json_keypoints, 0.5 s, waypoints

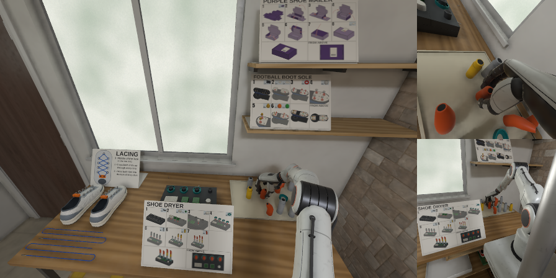R 804 -149 54, 0 0 -100, 78 63 0, 27, tips 22 41 177, 34 89 178, 9 89 179, -14 61 79, -31 59 72. Base. Camera 34 162 854, 88 7 -46, 8 -100 0
{"arm": {"points": [804.3, -149.0, 173.6, 786.0, -163.9, 53.6, 822.6, -134.5, 53.6], "thumb": [21.9, 40.6, 176.8], "index": [33.9, 88.7, 177.9], "middle": [9.2, 89.0, 178.6], "ring": [-14.1, 61.1, 79.4], "little": [-31.1, 59.4, 71.9]}, "base": [0.0, 0.0, 0.000]}

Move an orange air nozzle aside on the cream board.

{"arm": {"points": [801.3, -150.7, 171.8, 791.2, -159.8, 51.5, 816.3, -139.5, 52.2], "thumb": [22.0, 51.2, 174.5], "index": [33.0, 83.8, 176.6], "middle": [8.2, 82.2, 176.5], "ring": [-14.4, 61.5, 79.2], "little": [-30.3, 58.7, 72.6]}, "base": [0.4, -0.7, 0.000]}
